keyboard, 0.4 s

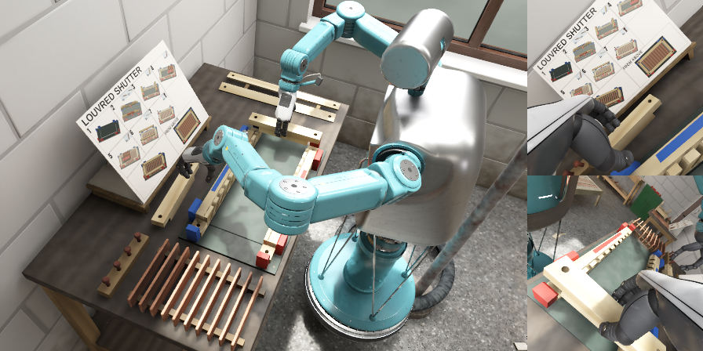R 137 951 1027, 8 98 18, -36 20 -91, 34, tips 15 23 124, 22 71 126, 5 72 125. L -126 917 772, 0 100 0, 93 0 -36, 45, tips 15 -17 124, 21 -77 125, 4 -77 126. Base. Camera 1040, 5 76 65, 100 -7 0

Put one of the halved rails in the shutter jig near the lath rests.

R> d2 f22 k2 x15 thumb 1 0 -1
